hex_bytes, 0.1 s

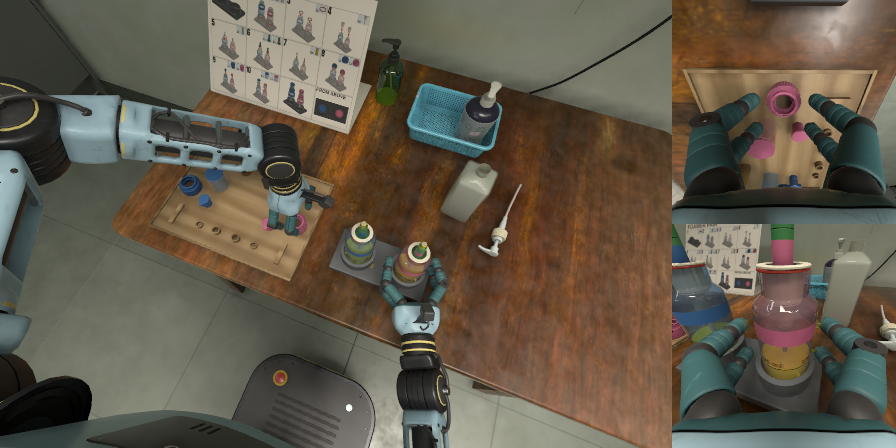R 153 637 195, 3 10 99, 100 1 -3, 73, tips 18 -45 131, 19 44 131, -19 44 131, -19 -44 131. L -87 642 313, 0 100 0, -37 0 -93, 50, tips 19 33 131, 19 -33 131, -19 -33 131, -19 32 131. Base. Camera 711, 1 91 41, 100 -1 0

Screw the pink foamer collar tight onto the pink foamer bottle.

8008008008008008008EA80080F8018008008008008008008008008007FD8048568008008009758007EC7FA8008337F98008387F98007C87F9800800800
